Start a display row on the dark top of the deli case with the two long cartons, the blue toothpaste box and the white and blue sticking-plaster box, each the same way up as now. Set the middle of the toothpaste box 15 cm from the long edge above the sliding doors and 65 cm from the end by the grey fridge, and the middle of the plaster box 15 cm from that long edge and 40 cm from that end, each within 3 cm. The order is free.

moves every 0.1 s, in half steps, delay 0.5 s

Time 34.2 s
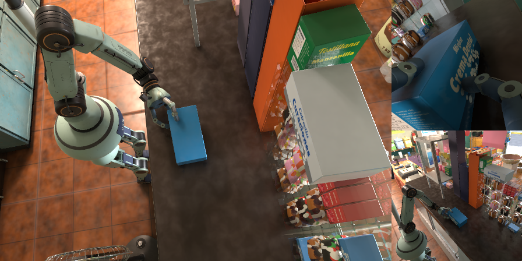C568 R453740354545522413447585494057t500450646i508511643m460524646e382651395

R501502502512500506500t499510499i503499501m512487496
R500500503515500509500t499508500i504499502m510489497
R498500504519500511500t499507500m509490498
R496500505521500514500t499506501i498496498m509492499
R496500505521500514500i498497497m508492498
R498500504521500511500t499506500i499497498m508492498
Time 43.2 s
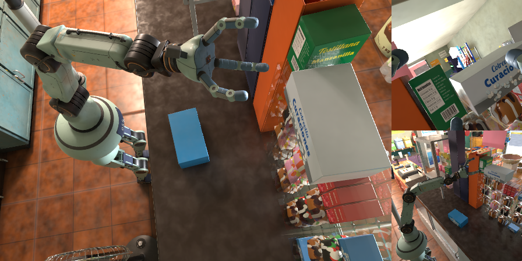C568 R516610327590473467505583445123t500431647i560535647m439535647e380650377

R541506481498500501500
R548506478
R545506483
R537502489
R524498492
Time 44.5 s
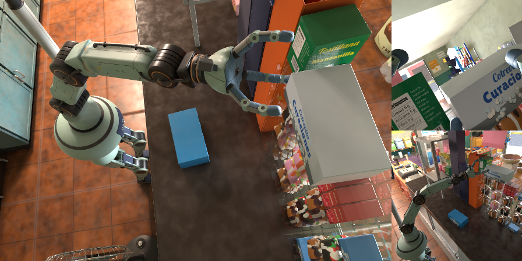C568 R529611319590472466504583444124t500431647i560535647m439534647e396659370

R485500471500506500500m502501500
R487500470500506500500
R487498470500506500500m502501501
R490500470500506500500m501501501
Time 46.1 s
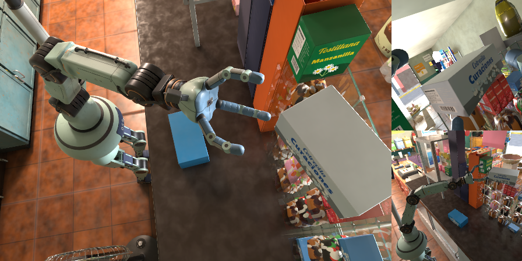C568 R515617303587477456495584446123t500431647i561535647m441535647e386653370

hold
R503500500
R511498494t500504501i495497501m505497501
R520498487t500503500i496499500m503498500
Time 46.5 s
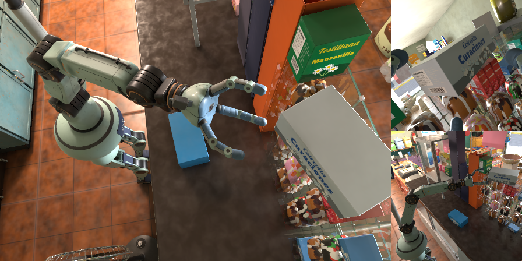C568 R516624303588486455488585450123t500431647i561534647m440534647e384652371

R532502480501500502500t500504501i495498501m504498501
R539502475502500503500t500501499i499500499m500500499
R539500475t500503500i495497500m505497500
R534500479501500502500t500500499i501500499m499501499
R529500485t500499500
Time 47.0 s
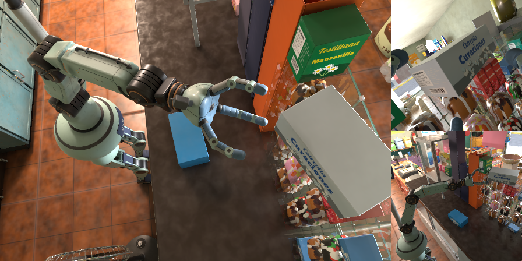C568 R517624303588486455488585450121t500431647i560534647m441534647e386653370

R527498486
R523498487500500500500
R517502489501500502500
R509500495
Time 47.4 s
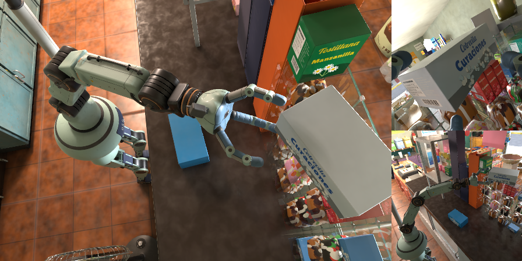C568 R524625298588488454486586451113t500435647i555532647m444532647e395659365

hold
hold
Rt500507500i494497500m506497500
R502502499t500513500i489494500m511494500
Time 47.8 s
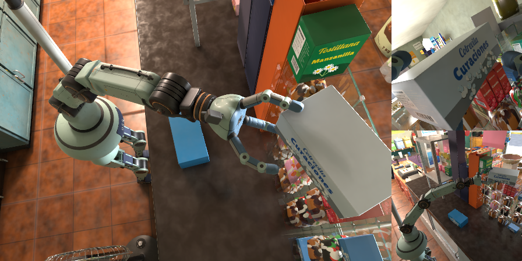C568 R530624295588489454485586451115t500434647i556532646m443533646e404667359

Ri489494500m511494500
Ri489494500m511493500
Rt500503500i489494500m511494500
Rt500503500i489494500m510494500
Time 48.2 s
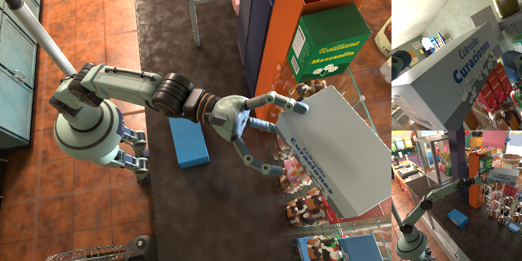C568 R531624294588490454485586452114t500435647i556532646m444533646e406670358

Rt500505500i490494500m499500500
Rt500495500i490494500
Rt500499500i499499500m503497500
Rt500505500i495497499m511492499
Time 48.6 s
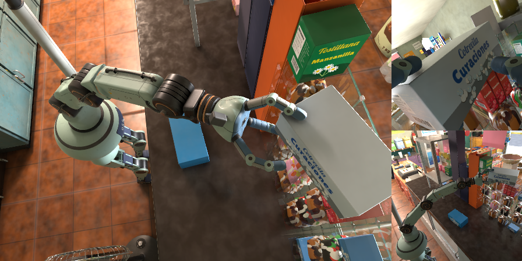C568 R532625294588490454485586452086t500447647i542525646m456526646e406670358

Rt500513499i491495497m517489498
Rt500513499i488493496m517489497
Rt500515498i488493496m519486496
Rm518484496
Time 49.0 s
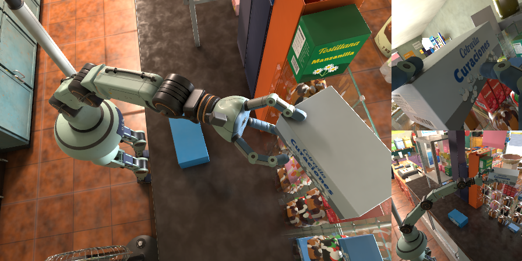C568 R532625294588490454485586452079t500446647i532519646m456527647e406670358

Ri496498499
Rm516483496
hold
hold
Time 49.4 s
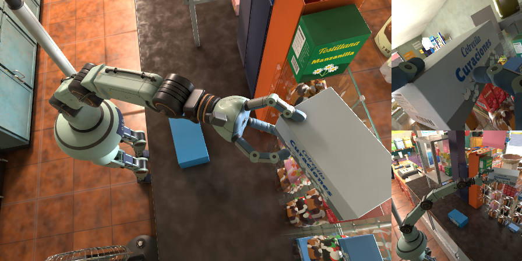C568 R532625294588490454485586452067t500450647i524514644m461527647e406670358

R498496501499500498500
R494490502498500497500
R489482506496500495500
R482476509496500495500m514481496
R471476515496500495500
R460476521496500495500
R448480528
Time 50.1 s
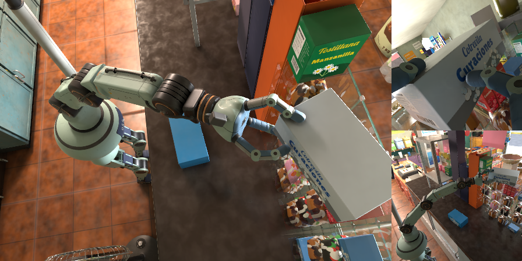C568 R532625294588490454485587452062t500451646i518511642m462527647e406670358

R440484531m513480496
R431488535
R425494538501500502500
R422498540502500503500
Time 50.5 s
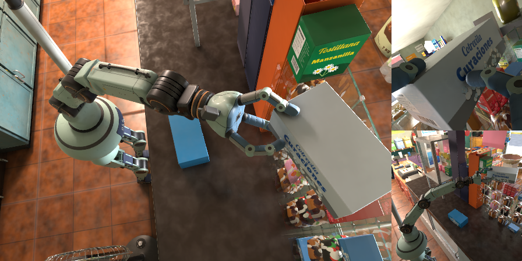C568 R527620297588486455488586450061t500451646i518511642m463528647e398662363

R421500541502500503500
R421502541502500503500
R425500538502500503500
R442500530501500504500m513479496
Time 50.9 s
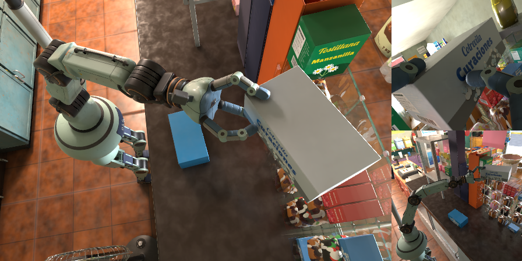C568 R513617304588485455488585449062t500451646i518511642m462527647e381651372

R463500518
R483500508
hold
hold
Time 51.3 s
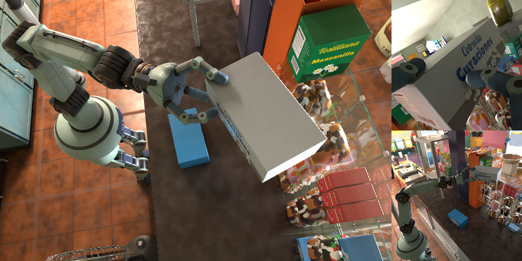C568 R498617312588487454487586451062t500451646i518511642m462527647e367646380

hold
hold
hold
R500498500
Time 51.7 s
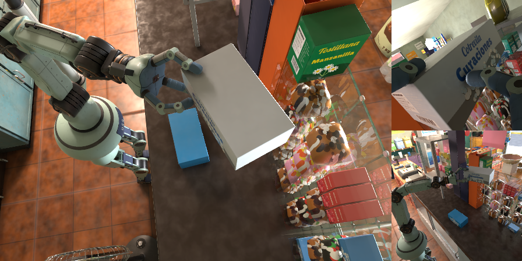C568 R488617317588490454485586451062t500451646i518511642m462527647e357644385

hold
Rm513479495
hold
hold
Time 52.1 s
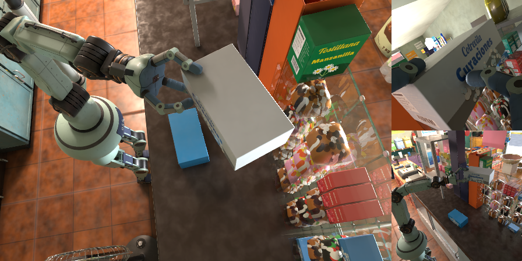C568 R488617317588490454485586451062t500451646i518511642m462527647e357644385

R501510494500500500500
R501526489501502502500
R504548479502504503500
R502566470504504505500
R500582464505504506500
R497592464506504508500
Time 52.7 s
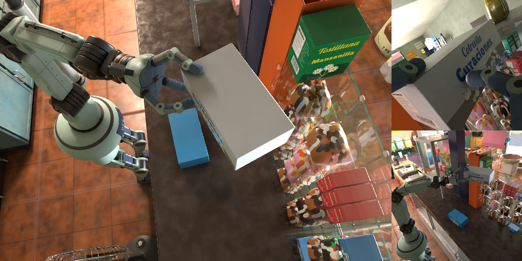C568 R488617317588490454485586451062t500451646i518511642m461526647e358644385

R493596465505504509500
R487594464505506509500
R484594467506506508500
R481594469506506508500
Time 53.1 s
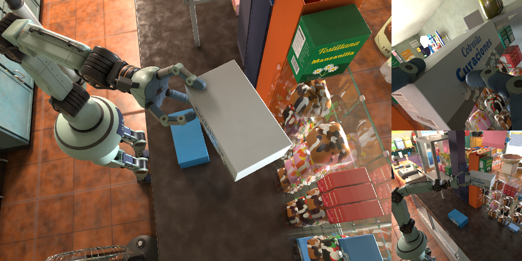C568 R489627312587493451481586454062t500451646i518511642m461526647e358644385

R478594472505508509500
R475594474505508509500
R470596475506506508500
R467594477506506508500
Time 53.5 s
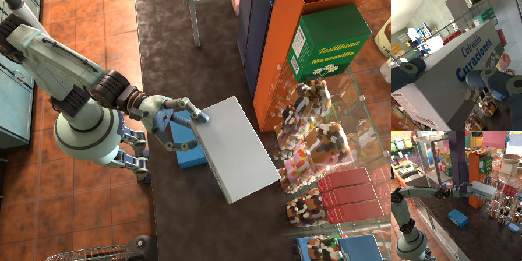C568 R487648305585501448473587458062t500451646i518511642m461526647e359644384

R464592483507508509500
R461590485507508509500
R457590487506506508500
R455588491506506508500
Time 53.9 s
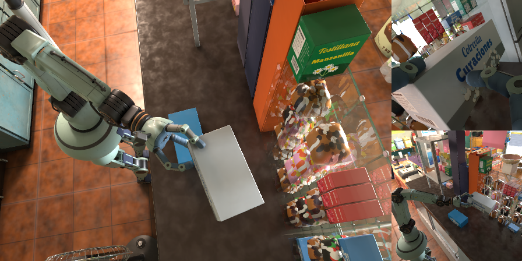C568 R483669298582509444465586463062t500451646i518511642m461526647e361645383

R454588493506506508500
R456584496505506506500
R464580500505506506500
R474574500504504505500
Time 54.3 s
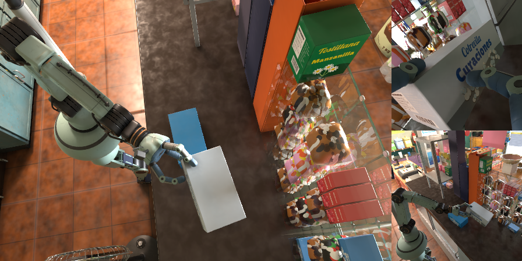C568 R474690294578518440458585470062t500451646i518511642m461526647e362645381

R484564499
R494558499
R500548500500500500500
R501540502
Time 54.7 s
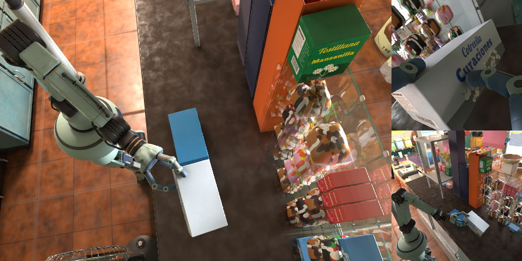C568 R464710293575525438452584475062t500451646i518511642m461526647e363645379

R500534500
R500532500
R500534500
R500536500
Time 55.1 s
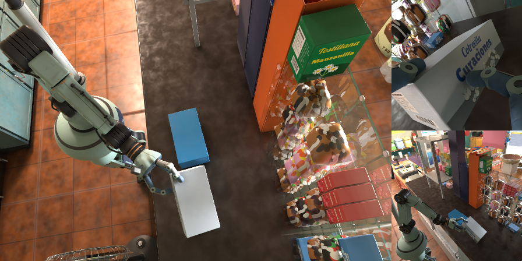C568 R460726293573527437449583478062t500451646i518511642m461526647e370647373

R500532497
R500528497
R500522500
R500514500
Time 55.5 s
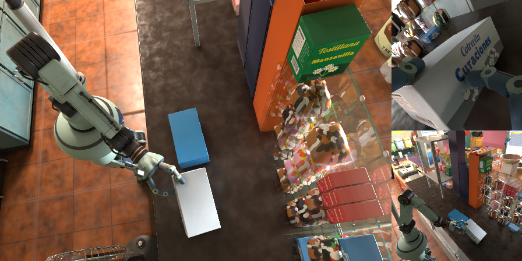C568 R460733293573527437450583477062t500450646i518511642m461525647e374649370

R502508499
R502504499502500503500m511481496
hold
hold
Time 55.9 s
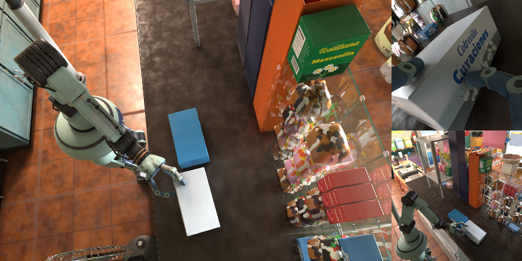C568 R460739293573526437450584477062t500449646i518511642m462524647e378651366

R499502498505500506500t500513499i502501501m511483496
R499502498509500508500t500511500i504502502m509485497
R498500501511502511500t500510500i506503502m507487497
R498498504512502516500t500509500m506489498
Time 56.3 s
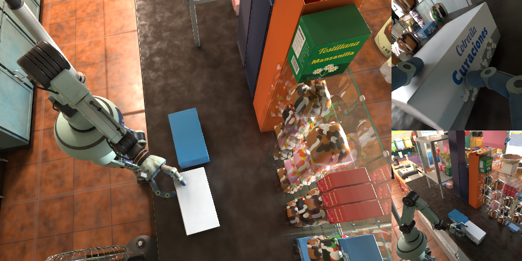C568 R460741293574526437451584476062t500449646i518511642m462524647e380652365

R496498505513500517500i505503502m506490498
R495500504515502516500t500509500m506490498
R495500504516502518500i503502501m506490498
R497498502516502518500t500509500m506490498
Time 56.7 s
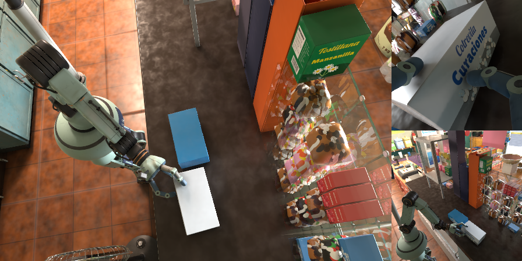C568 R460741293573529438449583478064t500448646i519511643m462524647e379651366

R497500502515502516500
R497500502515502516500t500510500m506490498
R497500502516502518500i501500500
R497500502516502518500
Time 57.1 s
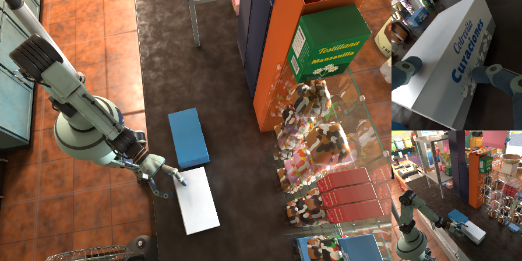C568 R459741294569542441440579486071t500446646i526515645m460525647e373648371

R497500502516502518500m505490498
R498500501515502519500
R497502502516502521500t500514500
R497502502518502519500
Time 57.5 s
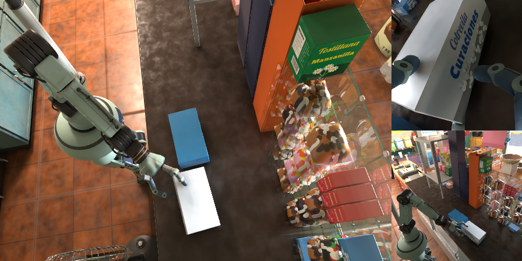C568 R458741295564553444433574493074t500444646i527516645m460526647e371647373

R499498498514502515500i502501500m509492499
R499498498510502510500t500505500m507498499
Rt500504500i508505501m500503501
R500500500502500503500t500504500
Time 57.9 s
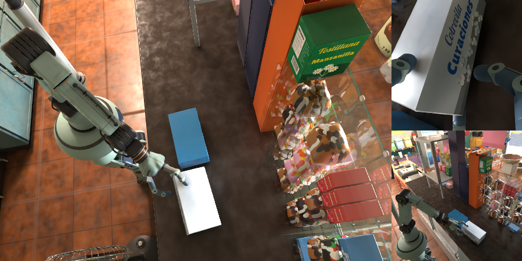C568 R458740296558563449426567499077t500441646i527515645m460528647e369647374

hold
hold
Rm499500500
Rt500502501
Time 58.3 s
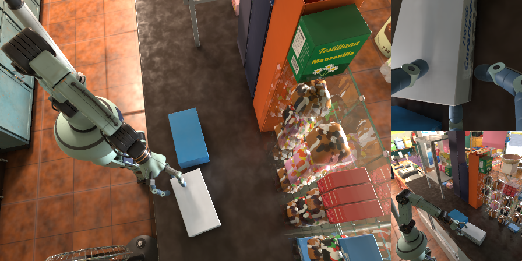C568 R457741296550573454419559506061t500455646i529516645m467518646e370647374

hold
R502502499t500503500
Rt500503500
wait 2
Rt500489500i510506500m489506500
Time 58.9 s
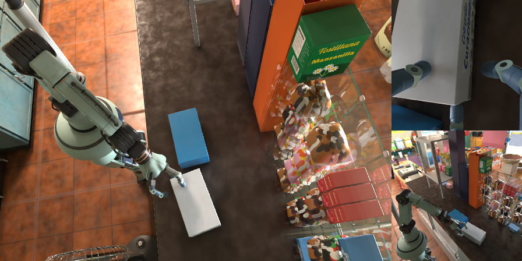C568 R457741296549574455419558506066t500458647i535520646m465520647e370647374

Rt500481499i514508500m486508500
Rt500480499
Rt500490499i507504500
Rt500499500
Rt500503500
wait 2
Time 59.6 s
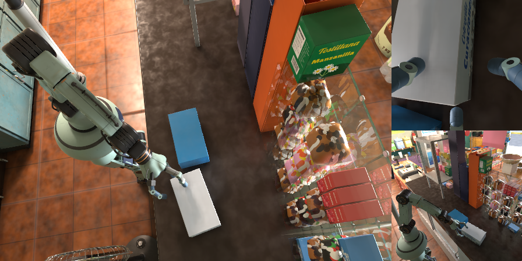C568 R457741296549575455419558507089t500446647i545526647m455526647e370647373

R498496501
R495492504
R493484508t500497500i504502500m496502500
R492474509500502500500
R490460510t500491500i508505500m491505500
R489442511m493504500
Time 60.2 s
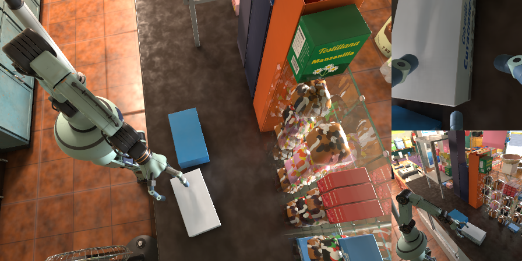C568 R457741296549575455419558507098t500442646i549528647m451528647e370647373

R486430511499500498500t500491500i508505500m492505500
R484422512t500491500i508505500m493505500
R485418514t500492500i507504500m494504500
R487418513t500492501i509505500m491505500
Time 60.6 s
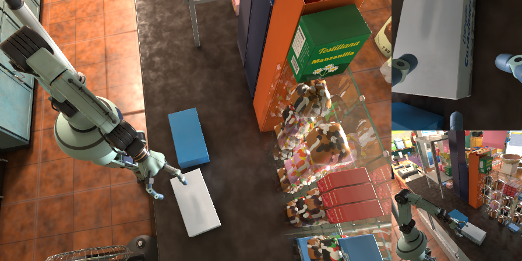C568 R456737298549574455419558507103t500441646i551529647m449529647e368646376

R489418511500502500500t500494500i506503500m494503500
R487420513t500495500i508504499m492504499
R489432511t500493499i505503499m495503499
R491452507499500498500
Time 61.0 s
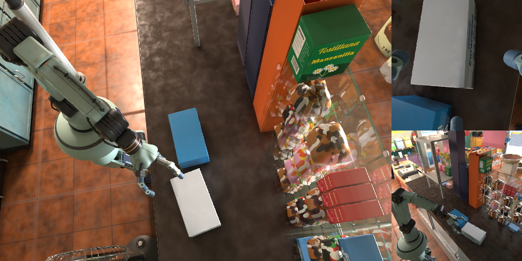C568 R453722300550574454419559507123t500430646i560535647m440535647e360644382

R495472504
hold
hold
hold
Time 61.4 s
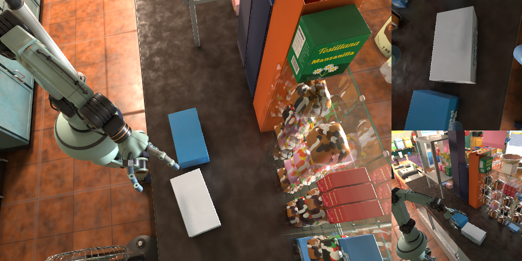C568 R450704303549574454419559507142t500421647i569540647m431540647e353644388

R516504505501494504500
R535508513500488510500
R558516519501480514500
R571520523501474517500
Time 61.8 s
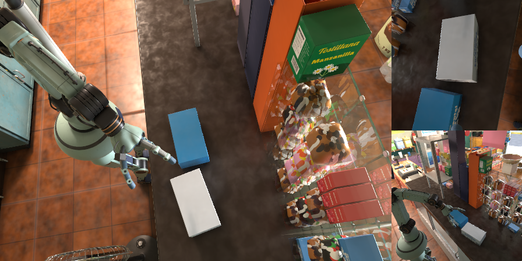C568 R449697304550573453420559507142t500415646i573542646m427542646e351644390

R576522527502472519500
R576522530502472519500
R577524531502470519500
R576524532501470517500
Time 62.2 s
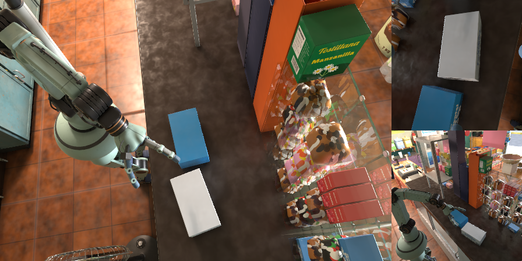C568 R452698305549575456417556504142t500415646i573542646m427542646e353644388

R578526536501470517500
R577526537501472517500
R577528537502472519500
R576530540502472519500
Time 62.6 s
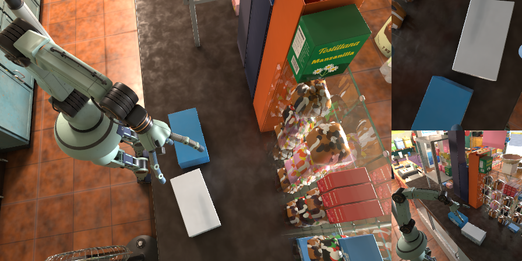C568 R468703312546582466411544487142t500416646i573542646m427542646e366646380

R576530540501472517500
R573530539501472517500
R564536537501474514500
R550544529501480512500
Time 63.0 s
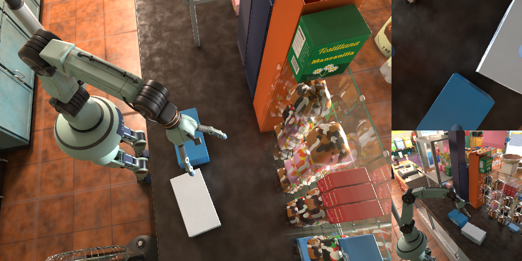C568 R485709320540589476411531467142t500416646i573542646m427542646e381651373

R526550518502490506500
R509558508501496502500
R500560503
R496558501
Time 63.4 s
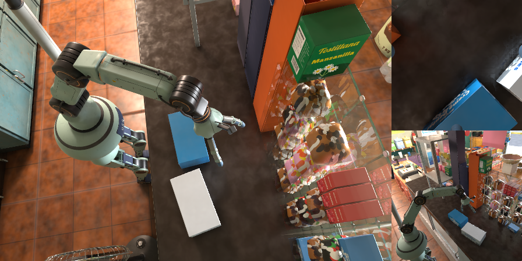C568 R503717330529594485417517446142t500416646i573542646m427542646e404665369

R494542499
R492524499
R486510498
R480504498500502500500
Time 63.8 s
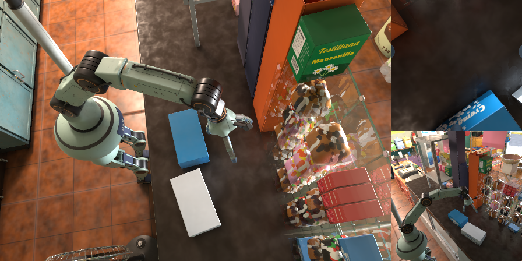C568 R508729333526596488421514440142t500416646i573542646m427542646e409668368

R478500497
R478500497500502500500
R478500494500502500500
R479500496500502500500
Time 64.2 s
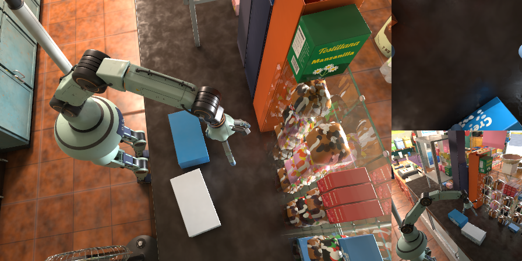C568 R507736333526596488421514441142t500416646i573542646m427542646e408668368

R490496497m499502499
R503488500
R508470501
R508450501
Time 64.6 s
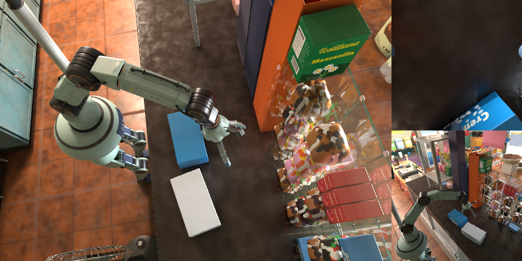C568 R502737333526596487420514442142t500416646i573542646m428541646e403664369

R501428502
R490418500m500499500
R472414504499500496500
R456418509497500492500
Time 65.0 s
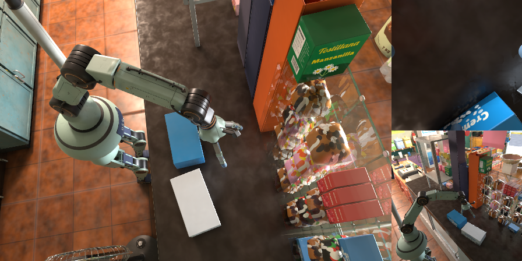C568 R500736332526596487420514442142t500416646i573542646m427542646e402663369

R445418510497500492500
R443422511497500492500
R455440510496500495500
R468458507498500497500
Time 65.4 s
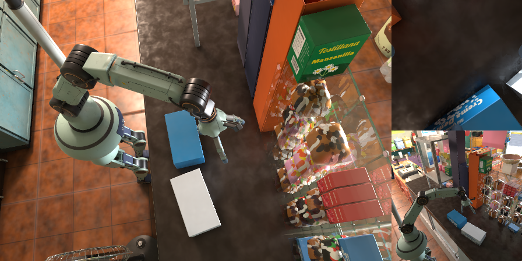C568 R501721332526596487420514442142t500415646i573542646m427543646e402662370

R485478504
hold
R500500500
hold
